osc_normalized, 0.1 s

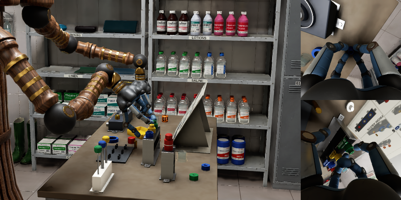R 635 103 141, 73 -6 -68, 68 -8 73, 46, tips 0 -91 179, 25 0 179, 0 -26 113, -24 0 179. L 484 716 32, 0 0 -100, -92 39 0, 28, tips 0 24 179, 24 0 179, 0 -24 179, -24 0 179. Base. Camera 872 -1638 601, -14 97 -21, 99 14 1

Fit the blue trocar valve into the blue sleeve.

[0.003, 0.000, 0.051, 0.000, 0.000, 0.000, 0.53, 0.000, 0.070, 0.000, 0.037, -0.001, 0.000, 0.000, 0.087, 0.200, -0.043, 0.001, -0.006, -0.001, -0.005, -0.003, 0.000, 0.000, 0.000, 0.75, 0.000, -0.013, 0.000, -0.018, 0.000, 0.000, 0.000, 0.013, 0.005, 0.012, 0.000, 0.000, 0.000, 0.000, 0.000]
